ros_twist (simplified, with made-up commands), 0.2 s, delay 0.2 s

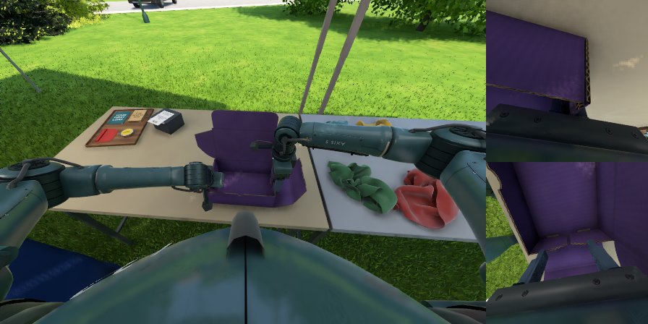R 443 -112 84, 1 0 -100, 100 -3 1, 75. L 464 121 29, 51 -3 -86, 6 100 0, 9. Base. Head 1 49. Camera 102 1 553, 66 1 -75, 1 -100 0

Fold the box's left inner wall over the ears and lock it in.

right_twist: {linear: {x: 0.000, y: 0.000, z: 0.000}, angular: {x: 0.00, y: 0.00, z: 0.00}}
right_gripper: {position: 0.076}
left_twist: {linear: {x: 0.000, y: 0.001, z: -0.002}, angular: {x: 0.00, y: -0.01, z: 0.04}}
left_gripper: {position: 0.008}
cmd_vel: {linear: {x: 0.000, y: 0.000}, angular: {z: 0.00}}
head: {pan: 0.00, tilt: 0.00}
